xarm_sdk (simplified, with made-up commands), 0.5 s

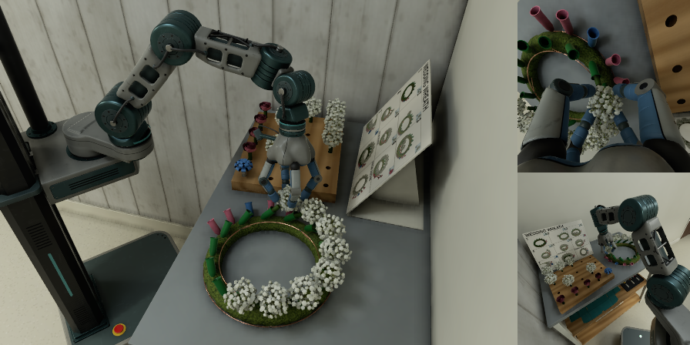R 408 -517 101, -16 -22 -96, 91 -40 -7, 49, tips 0 -32 157, 34 0 157, 0 35 157, -31 0 157. Base. Camera -19 -1117 796, 38 66 -65, 86 -51 -2
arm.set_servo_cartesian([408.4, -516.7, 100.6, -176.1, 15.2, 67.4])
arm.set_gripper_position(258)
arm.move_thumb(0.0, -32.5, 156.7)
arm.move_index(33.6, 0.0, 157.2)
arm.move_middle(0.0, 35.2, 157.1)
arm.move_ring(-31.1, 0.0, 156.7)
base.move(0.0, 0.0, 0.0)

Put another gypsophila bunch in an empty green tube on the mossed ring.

arm.set_servo_cartesian([411.7, -512.7, 119.5, -176.2, 15.2, 67.4])
arm.set_gripper_position(405)
arm.move_thumb(0.0, -47.4, 156.8)
arm.move_index(47.8, 0.0, 157.3)
arm.move_middle(0.0, 46.5, 157.2)
arm.move_ring(-46.9, 0.0, 156.7)
